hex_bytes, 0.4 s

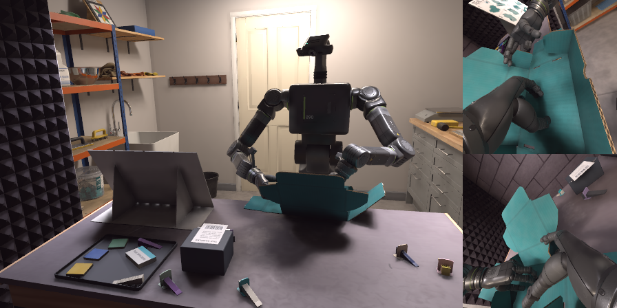R 191 424 1128, 93 14 -35, -37 15 -92, 96, tips 13 -30 114, 21 106 124, 6 108 125, -10 41 66, -21 39 59. L 328 497 1119, 0 100 -1, 100 0 8, 49, tips 15 -15 124, 23 -77 125, 6 -82 125, -10 -41 64, -21 -39 58. Base. Camera 1414, -1 24 97, 100 4 0

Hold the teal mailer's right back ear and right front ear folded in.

7CF6DC8098188018270008008008008008008007B37CF8158008008008008008008058027FD8008008006E4800800800800800800800800800800800800800800800800800800
